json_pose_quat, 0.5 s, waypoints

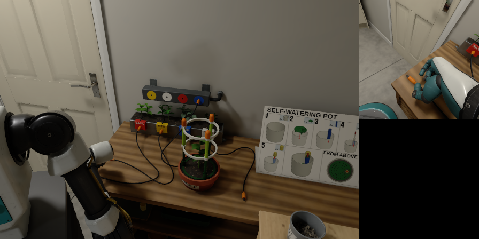R 327 -218 41, 6 34 -94, 99 -16 0, 11, tips 17 28 107, 17 66 108, 6 43 74, -10 41 66, -21 39 59. Base. Camera -561 -291 823, 79 -30 -54, -36 -93 0
{"arm": {"position": [0.327, -0.218, 0.041], "rotation": [0.113, -0.749, -0.638, -0.134], "gripper": 0.011, "thumb": [0.017, 0.028, 0.107], "index": [0.017, 0.066, 0.108], "middle": [0.006, 0.043, 0.074], "ring": [-0.010, 0.041, 0.066], "little": [-0.021, 0.039, 0.059]}, "base": [0.000, 0.000, 0.000]}

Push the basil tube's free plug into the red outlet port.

{"arm": {"position": [0.327, -0.218, 0.027], "rotation": [0.113, -0.749, -0.639, -0.134], "middle": [0.006, 0.043, 0.075]}}
